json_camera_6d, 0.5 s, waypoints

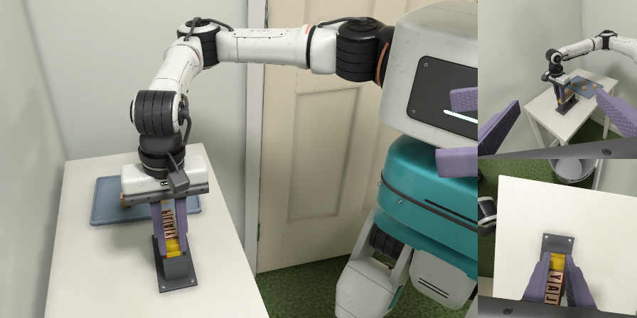R -116 149 728, -1 83 55, -96 14 -23, 23. L 215 -31 406, -82 6 56, 47 -49 74, 128. Base. Camera 614, 0 -83 -55
{"right": {"position": [-0.116, 0.149, 0.728], "rotation": [0.266, 0.537, -0.801, -0.964, 0.140, -0.226], "gripper": 0.023}, "left": {"position": [0.215, -0.031, 0.406], "rotation": [-0.322, -0.869, -0.376, 0.466, -0.491, 0.736], "gripper": 0.128}, "base": [0.000, 0.000, 0.000]}

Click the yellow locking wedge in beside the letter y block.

{"right": {"position": [-0.117, 0.148, 0.727], "rotation": [0.267, 0.535, -0.801, -0.964, 0.142, -0.226], "gripper": 0.000}, "left": {"position": [0.214, -0.031, 0.406], "rotation": [-0.323, -0.869, -0.376, 0.466, -0.491, 0.736], "gripper": 0.128}, "base": [0.000, 0.000, 0.000]}
